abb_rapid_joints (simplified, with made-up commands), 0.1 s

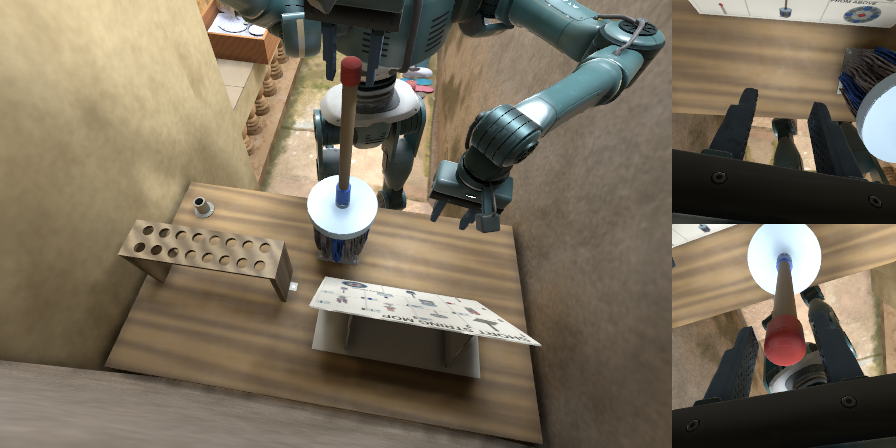R joints 140 43 -101 106 -48 103 -91, 344 -172 566, 0 0 -100, -42 -91 0, 45. L joints 96 10 -91 77 -84 92 -143, 490 -5 349, 0 0 -100, -51 -86 0, 43. Torso joints 508. Base. Camera 726 -278 841, -47 11 -87, 21 98 2
T_ROB_R: MoveAbsJ [140.4,43.2,-101.0,106.5,-48.3,102.7,-90.7], v10, fine, tool0;
T_ROB_R: g_MoveTo 45.5;
T_ROB_L: MoveAbsJ [96.3,10.0,-90.9,77.4,-84.1,91.7,-143.1], v10, fine, tool0;
T_ROB_L: g_MoveTo 42.6;
Set_torso [507.8];
Set_base [0.0,0.0,0.0];

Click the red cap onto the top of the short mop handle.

T_ROB_R: MoveAbsJ [140.5,43.0,-100.9,106.3,-48.1,102.9,-90.7], v10, fine, tool0;
